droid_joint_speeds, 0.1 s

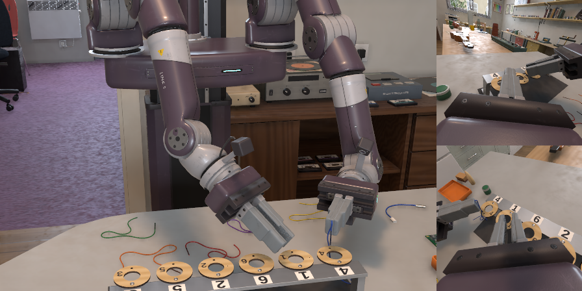R joints -15 59 33 60 -44 -33 -157, 638 49 886, 62 55 -55, 67 -74 0, 14. L joints 12 62 66 27 -52 -71 -161, 622 142 895, 81 -59 -5, -59 -81 0, 0. Torso joints 767. Base. Camera 1310 -164 1303, -92 16 -35, 17 98 0

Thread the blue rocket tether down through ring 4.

[0.00, 0.00, 0.00, 0.00, 0.00, 0.00, 0.00, 0.85, 0.00, 0.09, -0.05, -0.04, 0.00, 0.00, 0.00, 1.00, 0.000, 0.000, 0.000, 0.00]
